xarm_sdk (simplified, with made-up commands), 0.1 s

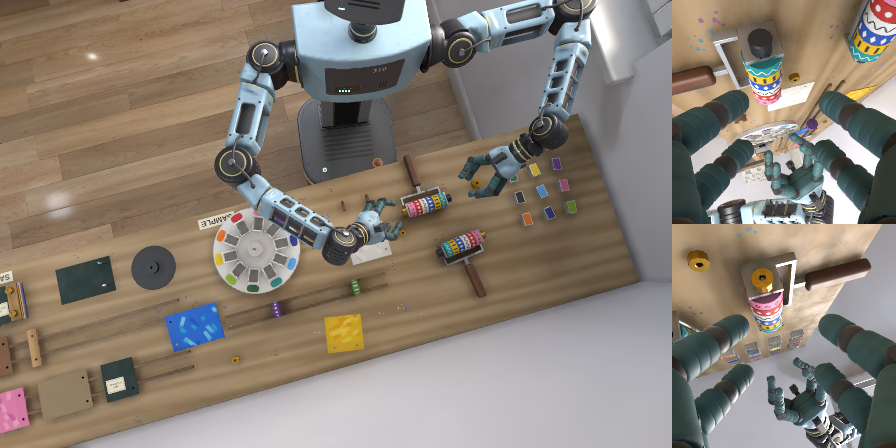R 472 27 128, -33 67 -66, -94 -18 29, 42, tips 19 -29 131, 19 29 131, -19 29 131, -19 -29 131. L 419 258 130, 34 -66 -67, 94 18 29, 42, tips 19 29 131, 19 -29 131, -19 -29 131, -19 29 131. Base. Camera 603 -139 1164, -12 2 -99, 13 99 0
right.set_servo_cartesian([471.9, 27.3, 127.7, 156.6, 43.7, -95.7])
right.set_gripper_position(319)
right.move_thumb(18.9, -28.9, 130.9)
right.move_index(18.6, 29.2, 131.4)
right.move_middle(-18.6, 28.9, 131.1)
right.move_ring(-18.6, -29.0, 130.8)
left.set_servo_cartesian([418.8, 258.3, 130.1, 156.4, 43.0, 84.4])
left.set_gripper_position(321)
left.move_thumb(18.6, 29.0, 130.9)
left.move_index(18.6, -29.4, 131.0)
left.move_middle(-18.6, -28.8, 130.9)
left.move_ring(-18.6, 28.8, 131.0)
base.move(0.0, 0.0, 0.0)

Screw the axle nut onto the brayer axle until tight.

right.set_servo_cartesian([471.4, 22.3, 135.3, 158.4, 43.2, -94.0])
right.move_index(18.6, 29.1, 131.5)
right.move_middle(-18.6, 29.0, 131.0)
right.move_ring(-18.6, -28.6, 130.8)
left.set_servo_cartesian([419.9, 260.8, 137.7, 158.3, 42.7, 86.0])
left.set_gripper_position(324)
left.move_thumb(18.6, 29.1, 130.9)
left.move_index(18.6, -29.9, 131.1)
left.move_middle(-18.6, -28.6, 131.1)
left.move_ring(-18.6, 29.2, 131.0)
base.move(0.0, -0.1, 0.0)
